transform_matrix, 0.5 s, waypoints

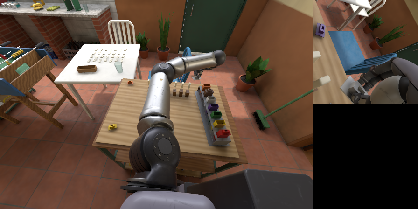R -147 -692 946, -6 -2 -100, 33 -94 0, 9, tips 13 27 104, 19 49 105, 5 49 105, -8 34 49. Base. Head -85 52. Camera 56 -78 1419, 5 -61 -79, -100 -9 0
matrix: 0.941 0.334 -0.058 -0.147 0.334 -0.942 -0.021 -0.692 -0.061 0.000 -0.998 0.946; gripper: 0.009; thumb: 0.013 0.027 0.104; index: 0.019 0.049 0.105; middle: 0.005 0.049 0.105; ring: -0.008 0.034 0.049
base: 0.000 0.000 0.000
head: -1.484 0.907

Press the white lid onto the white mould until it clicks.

matrix: 0.992 0.112 -0.059 -0.223 0.112 -0.994 -0.011 -0.594 -0.060 0.004 -0.998 0.941; gripper: 0.000; thumb: 0.014 0.043 0.098; index: 0.018 0.041 0.102; middle: 0.004 0.042 0.102; ring: -0.008 0.035 0.048
